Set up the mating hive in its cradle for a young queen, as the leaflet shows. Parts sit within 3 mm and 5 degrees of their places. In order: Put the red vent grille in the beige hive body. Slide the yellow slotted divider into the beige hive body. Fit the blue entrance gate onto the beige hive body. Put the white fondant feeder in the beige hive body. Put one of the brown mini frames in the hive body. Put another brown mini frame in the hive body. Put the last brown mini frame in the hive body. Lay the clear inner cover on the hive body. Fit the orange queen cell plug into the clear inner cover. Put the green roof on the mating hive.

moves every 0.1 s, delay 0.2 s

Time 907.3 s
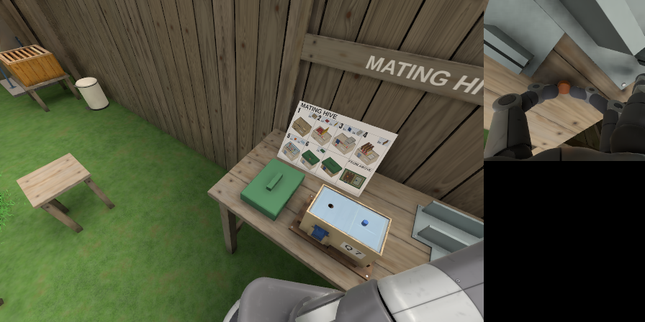C547 R693687282503600497600497502017t500478658i530624657m500518660r470623659e613558274 E509547

R500491500i500492506m500494498r500494504
R499480500500499500500t500505498i500492506m500493497r500495504
R498468501500498500500i500492505r500497502
R493458504500497500500t500506498i500492505m500492497r500499501
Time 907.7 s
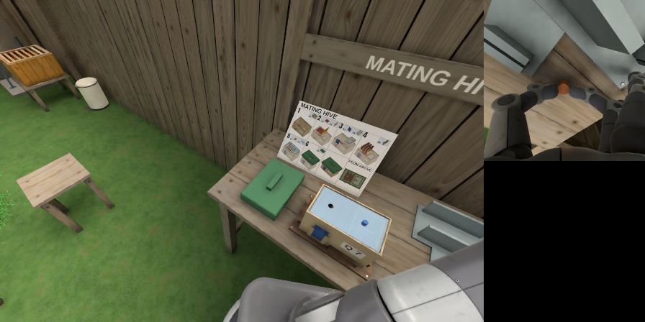C547 R693686282503600497600497502017t500478658i530615665m500518660r470613666e613558274 E509547

R485451508500495500500i500492505r500498501
R476451513500493500500i500492505r500497502
R468457517500492501500
R461465521499490501500m500492496r500496502
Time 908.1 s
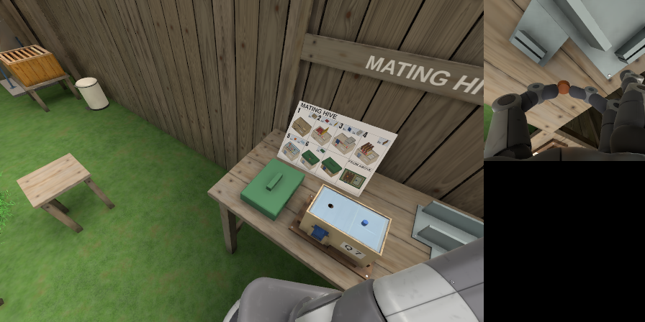C547 R690668284503600497600497507017t500478658i530605671m500518660r470609669e603548272 E509547

R455472524499489501500
R452478525500489501500
R451483525500488501500i500499500r500496502
R450488526500488501500r500495503
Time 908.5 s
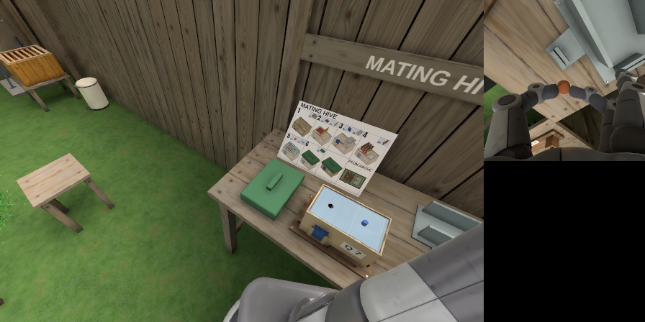C547 R673652292504600497598497522016t500478658i530600675m500518661r470605672e586537271 E509547

R449491528499487501500
R448493527499487501500i500497501r500496502
R448495527500487501500r500499500
R449496527500487501500
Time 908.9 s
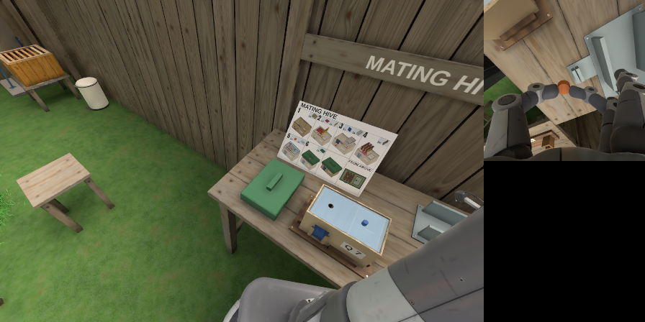C547 R651646304505600498592496539016t500478658i530599675m500518661r470600674e570529268 E509547

R449496527500487501500i500498501r500498500
R449496527500488501500
R449496527500488501500r500496501
R449497527500488501500
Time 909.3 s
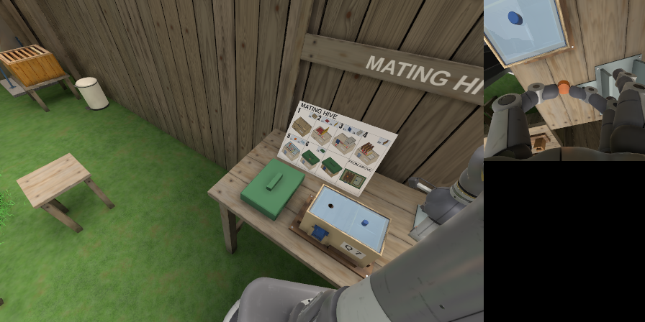C547 R628644315505600498582497557016t500478658i530596676m500518661r470598675e557526264 E509547

R449498527500489501500
R449498527500490501500
R449499527500491501500
R451502526500492501500
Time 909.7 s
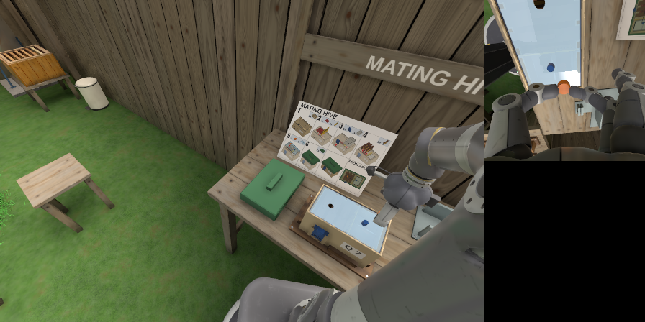C547 R606642327505600499571497571016t500478658i530595676m500518661r470594676e549525260 E509547

R454506524501494501500
R464509519501496501500
R477511512500497501500
R489510506
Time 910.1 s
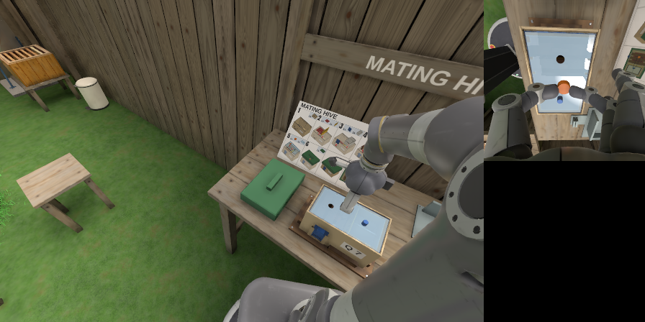C547 R584643338505600500561497579016t500478658i530595677m500518661r470594676e546524260 E509547

hold
hold
hold
hold
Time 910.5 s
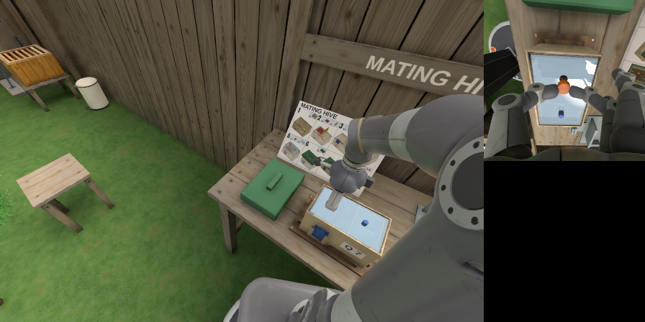C547 R577647341505600499559498580016t500478658i530594677m500518661r470594676e547525263 E509547

R500503500
R500505500
R501507500
R501508500
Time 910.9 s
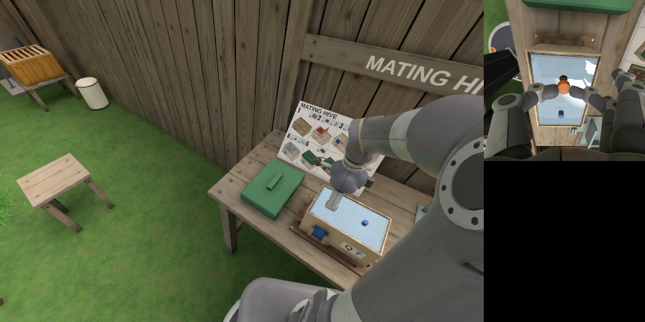C547 R577647342505600500559497580016t500478658i530594677m500518661r470594676e547525263 E509547

R500508500
R500507499
R500507499
R500508500
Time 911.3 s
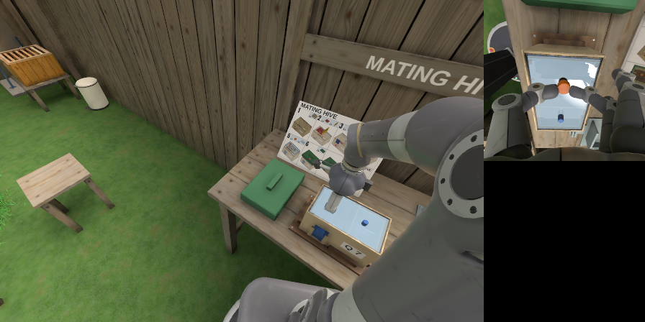C547 R577651342504600500559498580016t500478658i530594677m500518661r470594676e548525265 E509547

R500508500
R500507500
R500504500
hold
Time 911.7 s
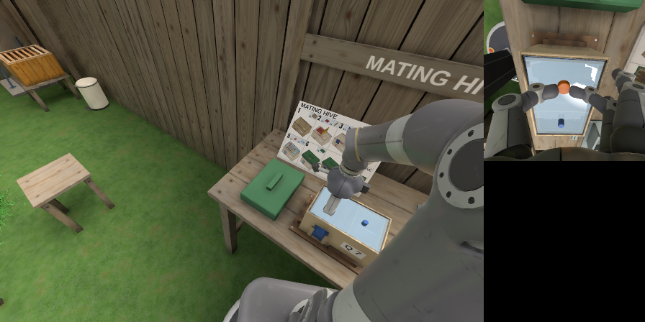C547 R577654341504600500559498580016t500478658i530594677m500518661r470594676e549525267 E509547

hold
R500500500
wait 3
Rt500503498m500494497
Rt500501500m500499500
Rt500499500m500501500
Rt500497500m500503500
Rt500496500m500504500
Rt500497500i500506497m500504500r500506498
Rt500499500i500517491r500518491
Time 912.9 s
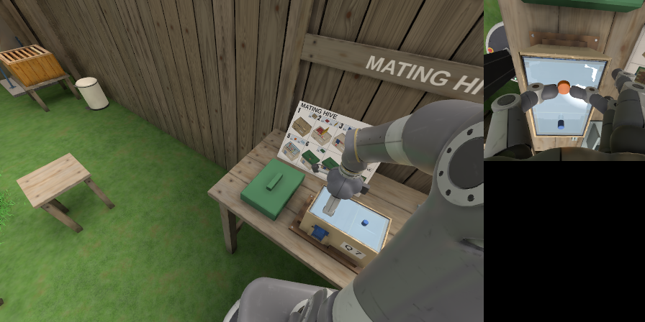C547 R577655341505600500559498580020t500477658i530594677m500520660r470594676e549525267 E509547

Ri500519489r500520489
R500497500i500518489r500518488
R500491500i500514490r500514490
R500484500i500510492r500510492
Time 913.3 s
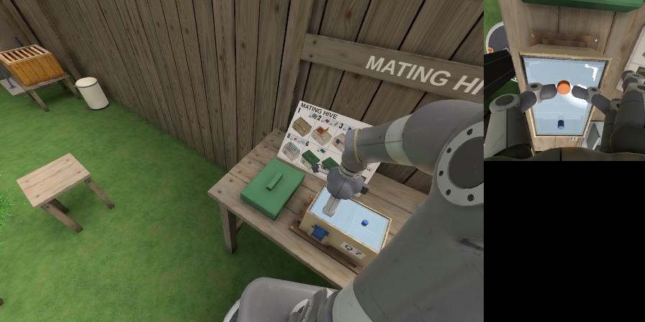C547 R577654341505600500559498580025t500475658i530611668m500523660r470612667e549525267 E509547

R500479500i500506495
R500481500i500503497
R500490500i500503497
Rr500501499
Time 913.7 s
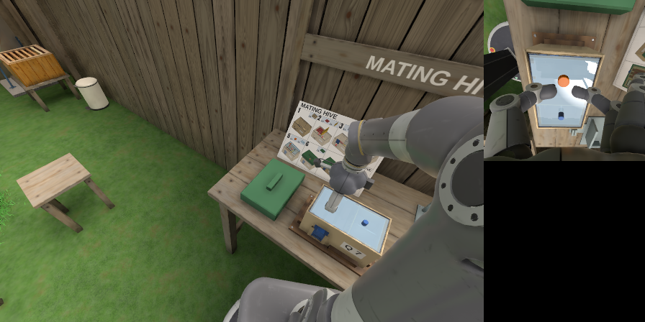C547 R577647342505600500559497580025t500475658i530622659m500523660r470623658e547525264 E509547

Ri500504496
hold
Rt500499501i500503497m500501501r500499500
Rt500488511i500497503m500512510r500493506
Rt500464520i500489508m500536519r500482513
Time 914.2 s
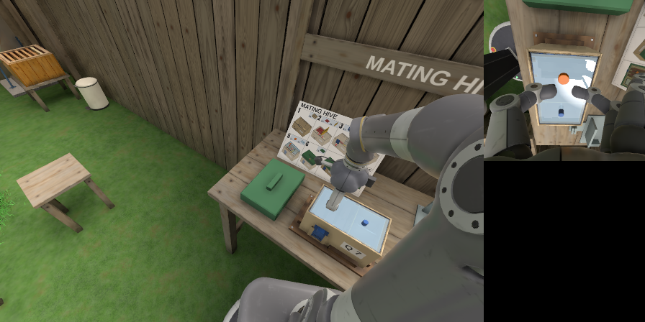C547 R577646341505600500559497580025t500475658i530622660m500523660r470624657e546525262 E509547

Rt500447518i500480514m500556517r500473518
Rt500446507i500474514m500552506r500473515
Rt500466499i500480510
Rt500481496i500488505m500513497
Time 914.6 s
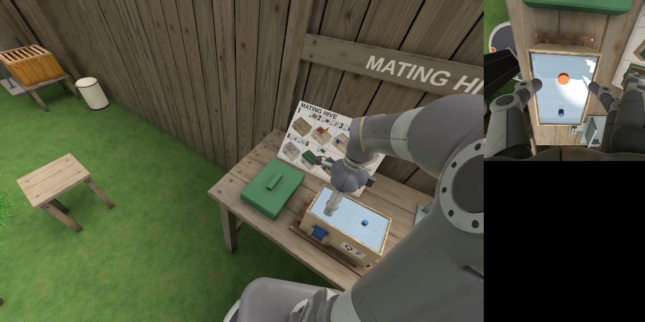C547 R577646341505600500559498580111t500435680i530607671m500569681r470603672e546525262 E509547

hold
hold
R499494502500498500500t500506499i500493500m500494500r500493500
R495490505501495500500t500512500i500488500m500488500r500487500
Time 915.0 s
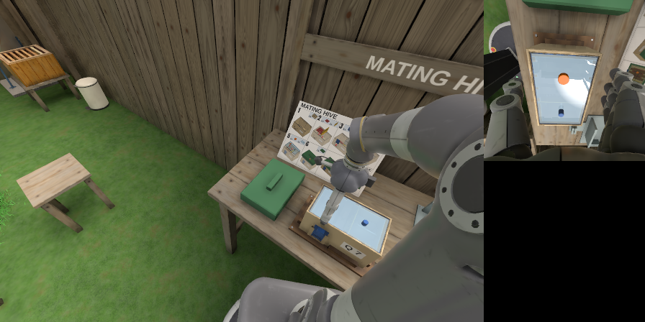C547 R577646341505600500559498580152t500408676i530591678m500590678r470591678e546525262 E509547

R485489513501489500500i500489500m500489500r500488500
R477492522500483500500t500509499i500489499m500490499r500489499
R472497529500477500500t500507500i500489500m500490500r500488500
R470501530501472501500t500507500i500489500m500489500r500488500
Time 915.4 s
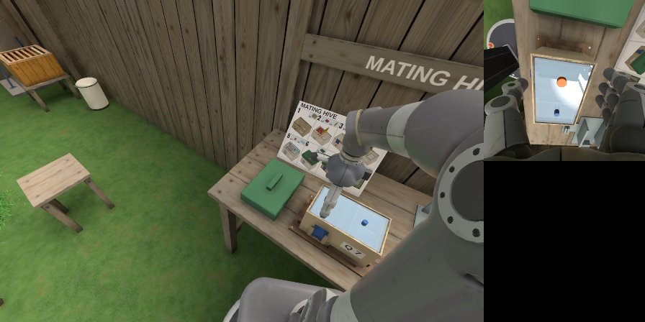C547 R573642346505600501549497587135t500419677i530578678m500577679r470577678e545525262 E509547

R471503529502470501500t500507499i500488500m500489500r500487500
R472505527502470501500t500507499i500488500m500489500r500488500
R474506526501470501500t500508499i500488500m500489500r500488500
R475506525501470501500t500509500i500488500m500489500r500488500
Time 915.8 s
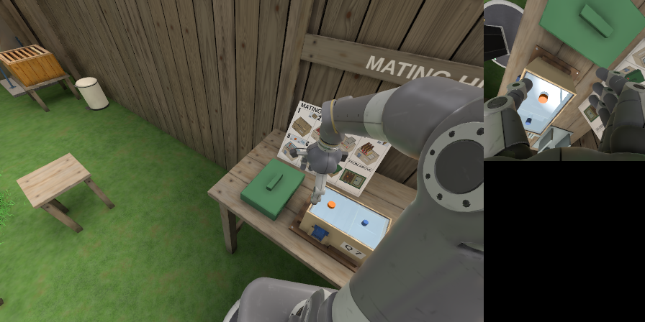C547 R560642359503600504508496600113t500427676i530564678m500564678r470562678e548526269 E509547

R475507525501470501500t500510500i500488500m500489500r500488500
R474509525501470501500t500510500i500488500m500488500r500488500
R474513526501470501500t500511500i500488500m500488500r500488500
R474517527501471502500t500511500i500488500m500488500r500488500
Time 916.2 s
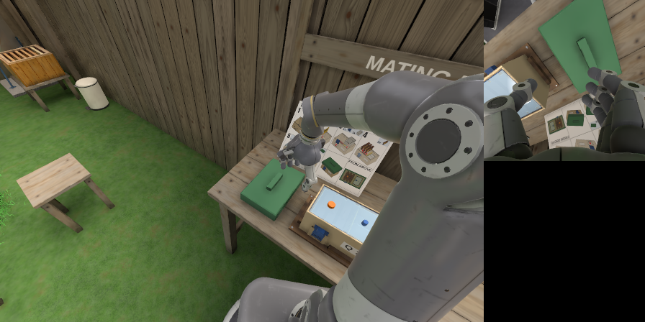C547 R548645370499600505462495593090t500437676i530549678m500551678r470547678e551528279 E509547

R475523524501474502500t500511500i500488500m500488500r500488500
R480527520501479501500t500511500i500489500m500488500r500495500
R487523513501486501500t500512500i500495500m500494500r500495500
R495518505501492501500t500512500i500497500m500495500
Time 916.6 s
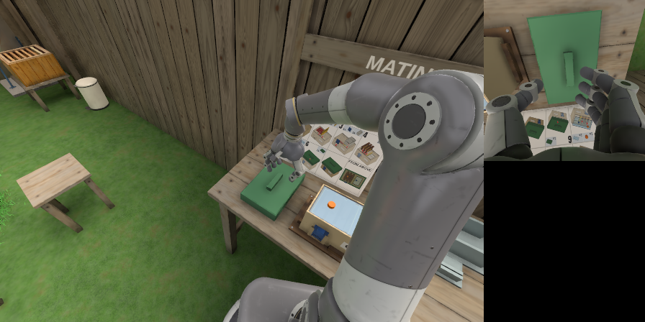C547 R537654381495600504428494569064t500449676i530535678m500536678r470533678e554533292 E509547

R499509501t500512500
Rt500501500
Rt500503499i500497499m500497499r500497499
Rt500504500i500499500m500500499r500499500
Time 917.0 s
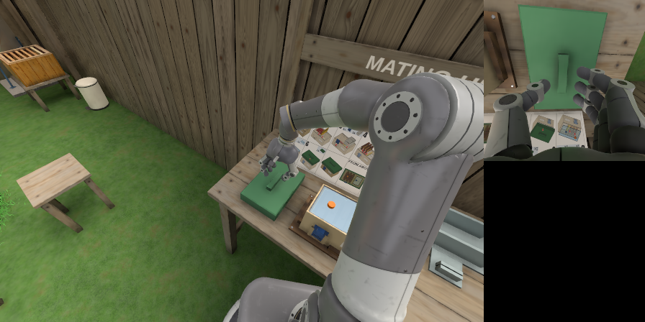C547 R534661383494600504421493561044t500462676i530530678m500530678r470530678e556537300 E509547

Rt500505500
Rt500505500m500501500
R500502500t500502499i500499500m500499500r500499500
R500506499t500506498i500497499m500497500r500497499
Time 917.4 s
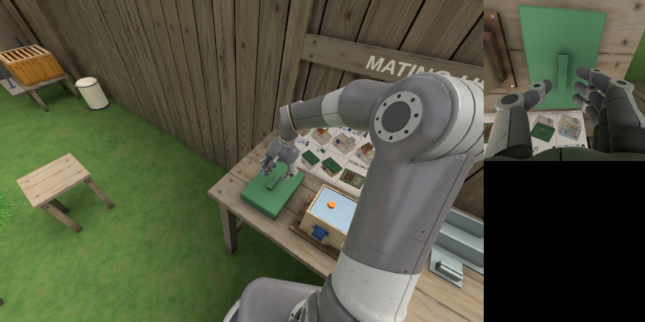C547 R534661383494600504421493561040t500465676i530529678m500529677r470529678e556537299 E509547

R500512499t500502500i500501500m500500501r500501500e505504506
R500519499i500501500
R500521499t500499501
R499518500m500501500
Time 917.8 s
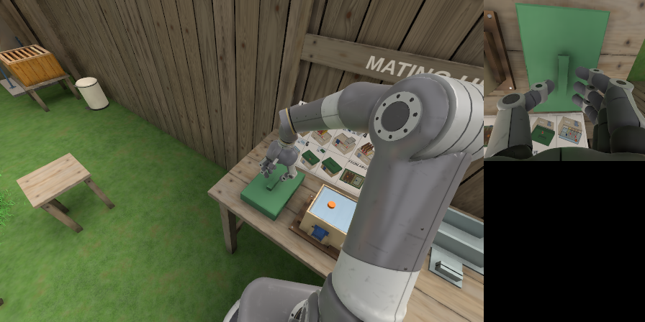C547 R534664383494600504421493561036t500469675i530528678m500528678r470528678e557538301 E509547

R500514500
R501511500
R500506500
hold
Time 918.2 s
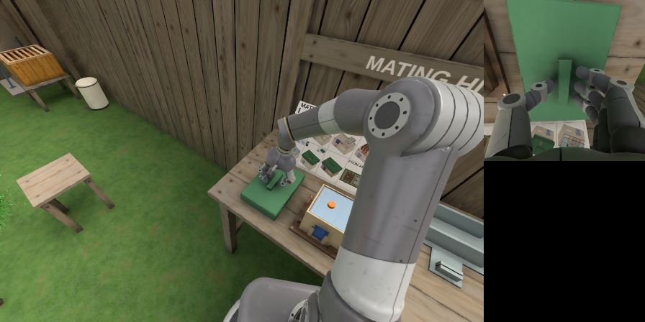C547 R534672383494600504421493561038t500468676i530529678m500529678r470529678e558541305 E509547

hold
hold
Rt500505500i500496500m500494500r500496500
hold
Rt500505500i500496500r500496500
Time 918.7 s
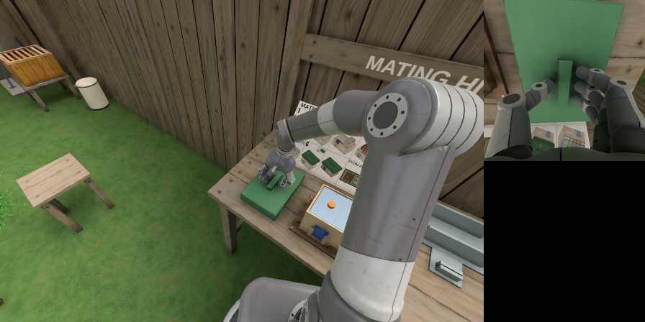C547 R534673383494600504421493561037t500468676i530529678m500529678r470529678e558542306 E509547

Rt500505500i500496500m500494500r500496500
Rt500505500i500496500m500494500r500496500
Rt500505500i500496500m500494500r500496500
Rt500499500i500496500m500498499r500496500
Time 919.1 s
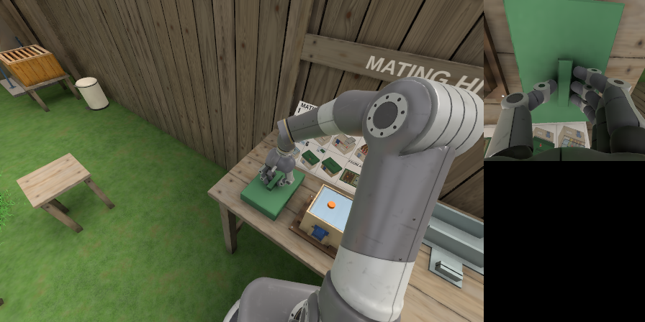C547 R534673383494600504421493561024t500475676i530524678m500522678r470524678e558542306 E509547

Rt500499500i500496500m500499499r500496500
Ri500495500r500496500
Ri500499500r500495500
Rt500507498i500498499m500497499r500498499
Rt500518493i500493497m500492497r500494497
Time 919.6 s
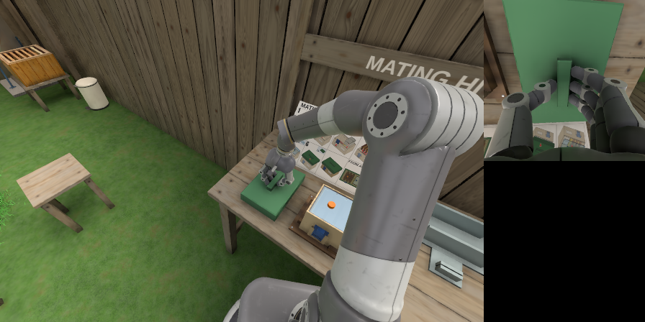C547 R534673383494600504421493561022t500474676i530519678m500520678r470519678e558542306 E509547

Rt500527488i500488495m500487495r500489495
Rt500528488i500486495m500486495r500486495
R500497500m500486495
R500492500t500526488i500486495
R500481499500502499500m500485495r500486495
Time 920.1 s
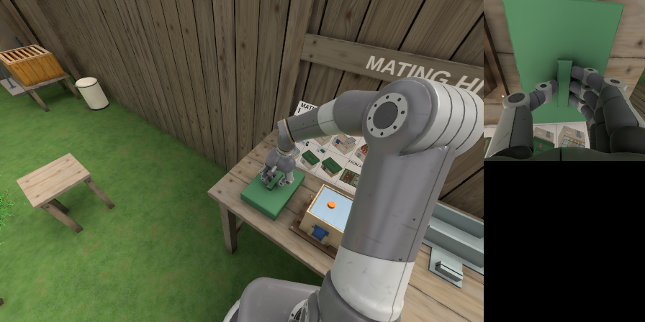C547 R534673383494600504421493561018t500477675i530518678m500519677r470519677e558542306 E509547

R501468499500506499500
R501456499500511500500
R503448498500516500500
R505444495499520500500
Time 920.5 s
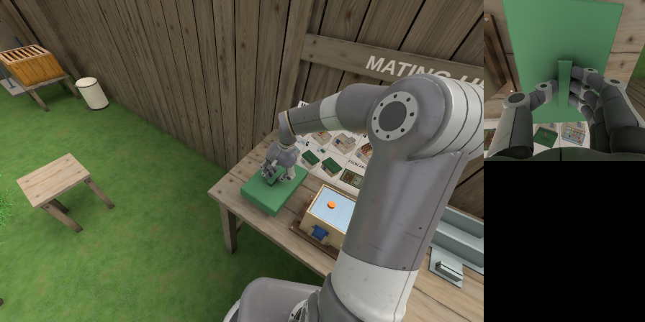C547 R535663382495600505425493566018t500478675i530519678m500519677r470519678e557538301 E509547

R508443492499523500500
R513449488500525500500
R518459483500524500500
R526473476499525500500
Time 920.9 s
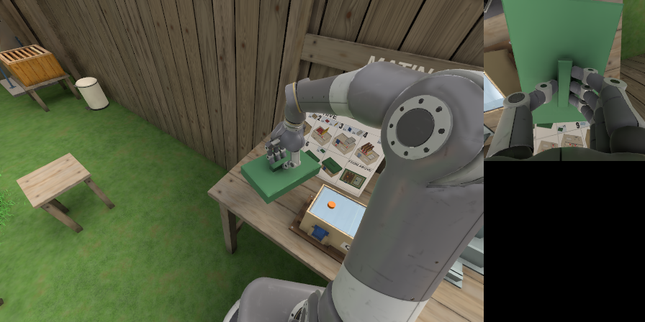C547 R537638380497600507449493586018t500478675i530519678m500519678r470519678e552531287 E509547

R534488469499527501500
R539496464500528500500
R541498461500529500500
R542499460499529500500
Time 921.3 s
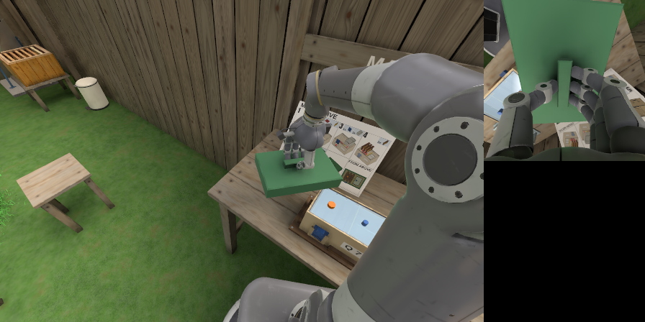C547 R550629368499600508487492599018t500478675i530519678m500519678r470519678e547526272 E509547

R542500461499528500500
R542500461499527500500
R542501461499524499500
R541504463499520499500
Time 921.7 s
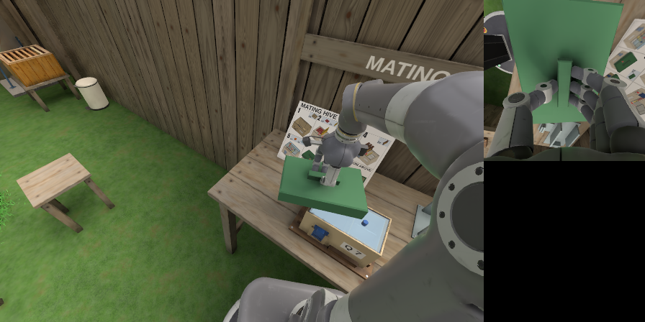C547 R569628351502600508531492595018t500478675i530519678m500519678r470519678e543524258 E509547

R537507466499516500500
R529510473499512500500
R518512483499507499500
R509510492499503499500
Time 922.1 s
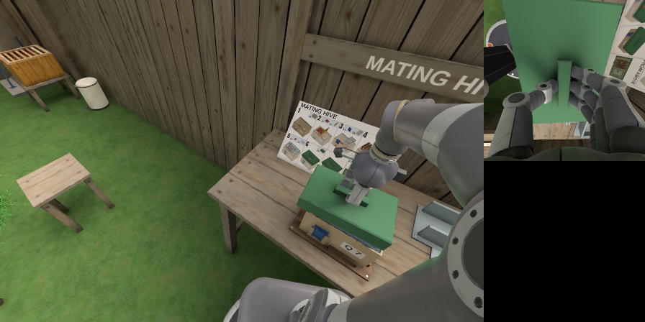C547 R586631335503600506557493582018t500478675i530519678m500519678r470519678e540524251 E509547

hold
R501500500500500499500
R500499500
hold
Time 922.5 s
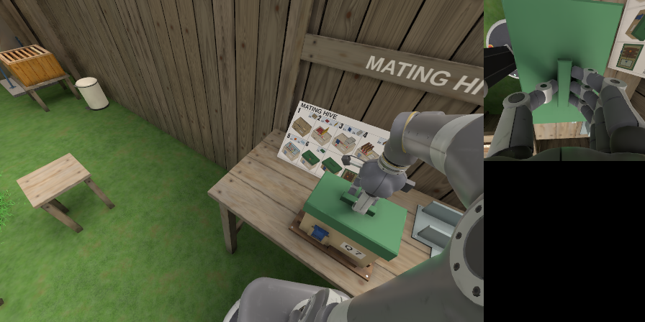C547 R589634332504600506561493579018t500478675i530519678m500519678r470519678e540524251 E509547

R500501500
R500504500501500499500
R500506500
R500507500
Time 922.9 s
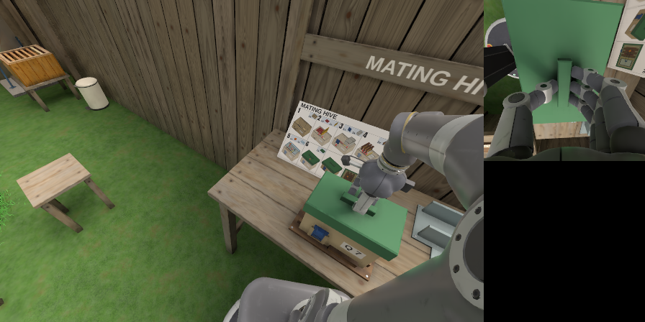C547 R590634332505600506561492579018t500478675i530519678m500519678r470519678e540524251 E509547

R500508501501500500500
R500508500t500525489m500485494
R500508500
R500508500
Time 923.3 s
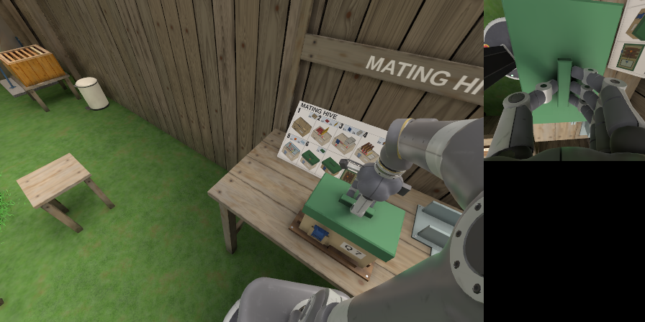C547 R590638332505600507561491579018t500478675i530519678m500519678r470519678e540524251 E509547

R500506500
hold
R500500500
R500500500
